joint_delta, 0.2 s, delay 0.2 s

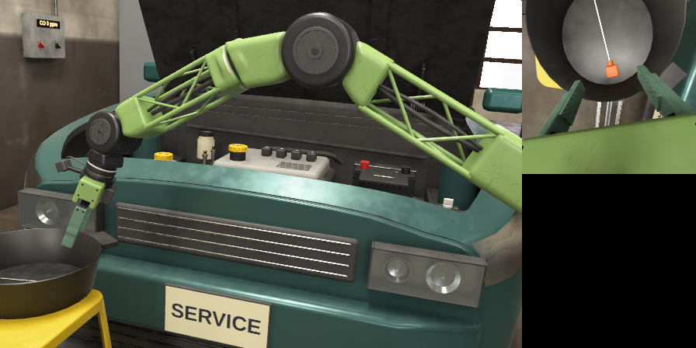R joints -4 58 62 13 41 149, 1163 121 784, 32 17 -93, 46 -89 0, 90. Torso joints 492. Base. Camera 434 905 1193, 35 -90 -24, -92 -38 6

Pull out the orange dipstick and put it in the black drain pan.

R509450566582424422500 B500500500
